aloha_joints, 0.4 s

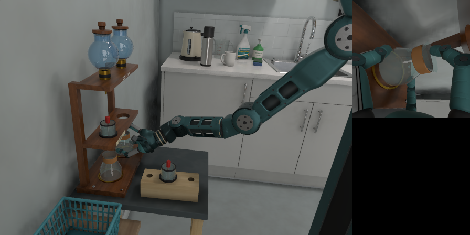R joints 27 31 45 59 -42 0, 703 -239 77, 88 -41 -26, -25 -84 49, 80, tips 0 -49 152, 40 23 152, -42 25 152. Torso joints 607. Camera 493 678 588, 0 -92 -40, -100 -3 5
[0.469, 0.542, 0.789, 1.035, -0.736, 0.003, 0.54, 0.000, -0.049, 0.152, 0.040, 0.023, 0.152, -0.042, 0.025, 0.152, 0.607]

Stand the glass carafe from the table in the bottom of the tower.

[0.467, 0.557, 0.735, 1.073, -0.715, -0.048, 0.44, -0.001, -0.037, 0.150, 0.036, 0.019, 0.152, -0.031, 0.010, 0.149, 0.607]
